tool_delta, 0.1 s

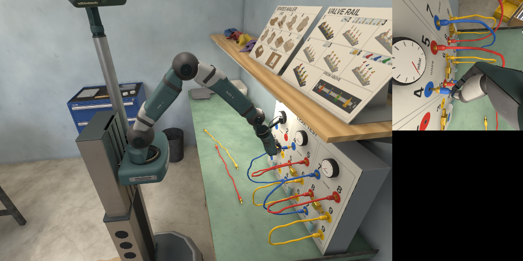R 359 616 815, 65 54 54, -9 75 -66, 0, tips 15 36 125, 16 53 126, 6 45 63. Base. Camera 909, -3 52 86, 100 6 0

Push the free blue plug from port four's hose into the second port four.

R501498501t505541478i509460475m500500500 B500500500
